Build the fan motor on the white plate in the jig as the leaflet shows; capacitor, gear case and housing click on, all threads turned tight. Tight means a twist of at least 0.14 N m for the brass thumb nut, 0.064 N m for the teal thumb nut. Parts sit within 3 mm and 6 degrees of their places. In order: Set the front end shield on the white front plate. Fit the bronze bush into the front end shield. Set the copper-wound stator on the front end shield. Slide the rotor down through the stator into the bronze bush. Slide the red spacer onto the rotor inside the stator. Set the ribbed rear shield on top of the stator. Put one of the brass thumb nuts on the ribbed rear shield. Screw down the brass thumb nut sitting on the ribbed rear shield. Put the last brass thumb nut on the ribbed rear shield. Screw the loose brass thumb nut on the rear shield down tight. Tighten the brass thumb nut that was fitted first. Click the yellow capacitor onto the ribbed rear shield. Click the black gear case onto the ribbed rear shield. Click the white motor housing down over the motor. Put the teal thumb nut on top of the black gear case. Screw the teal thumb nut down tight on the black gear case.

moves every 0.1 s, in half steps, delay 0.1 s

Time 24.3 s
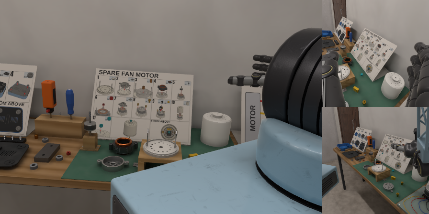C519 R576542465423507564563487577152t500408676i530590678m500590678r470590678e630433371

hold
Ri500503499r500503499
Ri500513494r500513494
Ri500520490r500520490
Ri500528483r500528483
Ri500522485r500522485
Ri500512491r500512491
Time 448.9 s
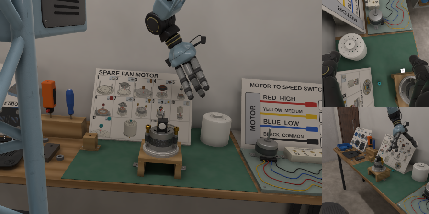C519 R548562500563577494487502401152t500411676i530625657m500587678r470623659e530432422

R534522534500460487500
R533524533500460487500
R531526534502460486500e504516502
R532530536503460485500e507520500
R536536533505462486500e510524497
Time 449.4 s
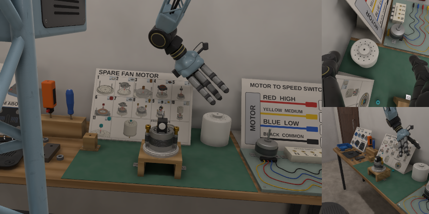C519 R557568510571569517522501403152t500411676i530625657m500587678r470623659e530435423

R533540533506462488500e512528496
R532546531506462488500e516540495
R530550530506464488500e520548493
R527552525507468490500
R519556518507472492500
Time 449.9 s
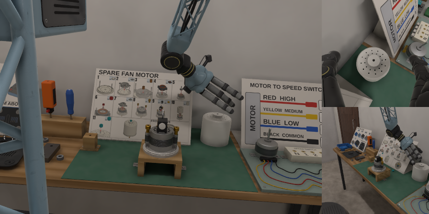C519 R566580519569560541552499414152t500411676i530625657m500587678r470623659e533446423

R511554511506476495500e519550488
R505548506506480495500e519548485
R503540500505486496500e514542489
R500534497
R499522498
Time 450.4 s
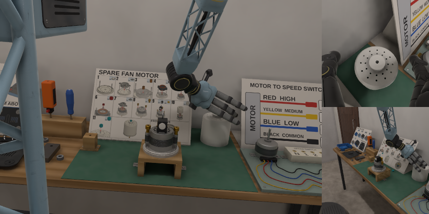C519 R568591521564555553564499423152t500411676i530625657m500587678r470623659e536457421

R499510498501500502500
hold
hold
hold
R502514499t500504500m500497500r500502498
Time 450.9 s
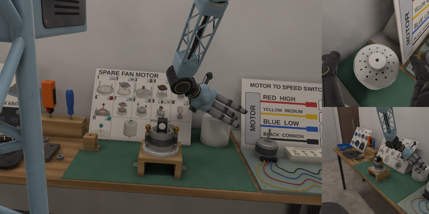C519 R568592521564555553564500423152t500411676i530625657m500587678r470623659e536458421

R505528496t500505500m500495500
R509536495t500505500e503532498
R509534495t500504500m500496500e507532492
R505534494m500496500
R502528499m500501500
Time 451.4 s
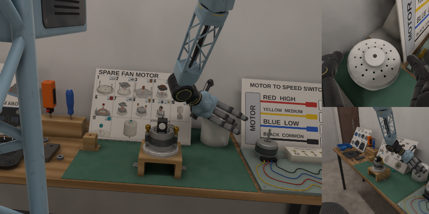C519 R570600520564556553564500423139t500418676i530625657m500580679r470622659e536465421

R498522501t500506502i500497503m500488502r500501499
R500514500t500499500i500500501m500500499r500503497
Rt500501500m500497500r500503497
Rt500512502i500496503m500484502r500501499
Rt500500499i500501499m500502499r500505496
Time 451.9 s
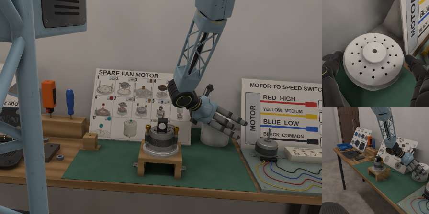C519 R570604520564555553564500423128t500421677i530622659m500573679r470621660e536468422

hold
Rt500497498i500505495m500506498r500504497
Rt500503499m500498499
Rt500505500
Rt500507500m500495500
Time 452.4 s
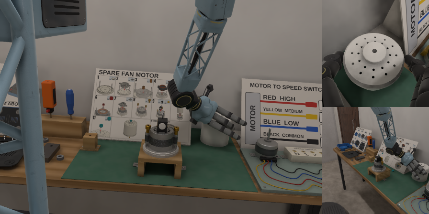C519 R570604520564555553564500423125t500424676i530620661m500572678r470624657e536468422

Rt500504500m500495500
Rt500499500m500495500
Rt500496500m500495500
Rt500504501m500491501
Rt500519501i500502498m500472500r500497502
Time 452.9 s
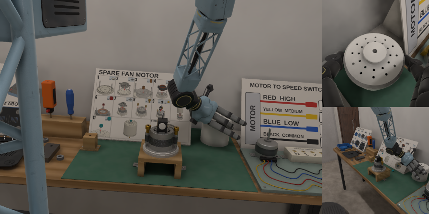C519 R570604520564555553564500423118t500424676i530619662m500566678r470624658e536468422

Rt500533501i500498501m500455496r500494505
Rt500535500i500495504m500450493r500491507
Rt500536499i500495504m500447491r500493505
Rt500536499i500497502m500447491r500495503
Ri500497502r500499501
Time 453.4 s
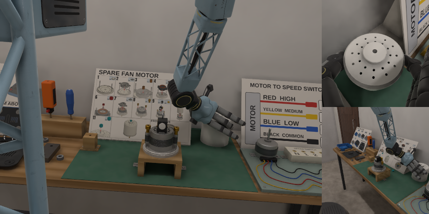C519 R570604520564556553564500423113t500428676i530611668m500565678r470607671e536468422

Rr500501499
Ri500497502
hold
hold
R499470498e508474491
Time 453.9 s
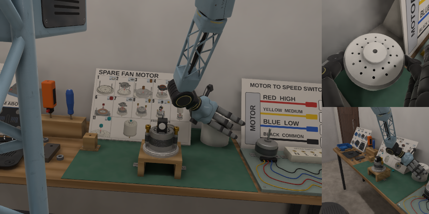C519 R570604520564555553564500423113t500429676i530607671m500565678r470603673e536468422

R496438495e510444487
R491408489500498500500e513414480
R480398480e509400478
R467398467500498500500e504396476
R458402459500498500500e502398473
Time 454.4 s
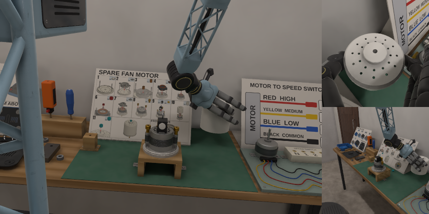C519 R566582515563556554565500424113t500429676i530607671m500565678r470603674e538447417

R451410449500498500500e501406469
R444416444500498500500e497412470
R440424438500496500500e494418469
R436430436e492424470
R432438431500498500500e491432472
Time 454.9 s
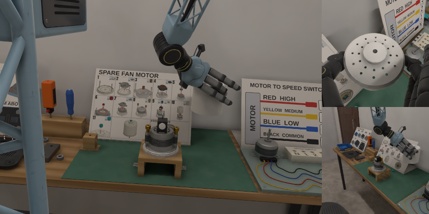C519 R552563502562556556567500426113t500429676i530607671m500565678r470603674e538428410

R429444431500498500500e489438476
R428450429500496500500e489444476
R428454427e488454481
R426460423500498500500e486460485
R423464423500498500500e487468490
